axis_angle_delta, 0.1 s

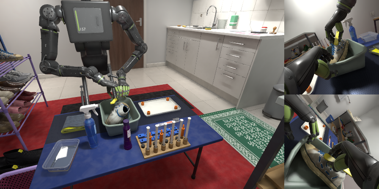R 351 87 167, 33 12 -94, 20 96 19, 16, tips 14 32 124, 24 63 125, 4 62 125, -13 61 122, -28 60 110. L 238 135 113, 52 -24 -82, -85 -11 -51, 40, tips 15 -19 124, 21 -74 126, 4 -75 125, -12 -74 121, -28 -77 109. Base. Camera 1190 -15 631, -84 28 -47, 32 95 0

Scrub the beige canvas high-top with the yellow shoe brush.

right position: 0.3 0.2 -0.8; rotation: -0.52 0.81 0.27 1.9; gripper: 0.1; thumb: 0.5 4.0 -2.1; index: -0.4 -2.1 -0.9; middle: 0.1 -1.1 -0.5; ring: 0.1 -0.8 -0.2; little: 0.0 0.0 0.0
left position: 0.8 -0.3 -1.3; rotation: 0.58 0.80 -0.17 0.1; gripper: 4.0; thumb: 0.0 0.0 0.0; index: 0.0 0.0 0.0; middle: 0.0 0.0 0.0; ring: 0.0 0.0 0.0; little: 0.0 0.0 0.0
base: 0.0 0.0 0.0
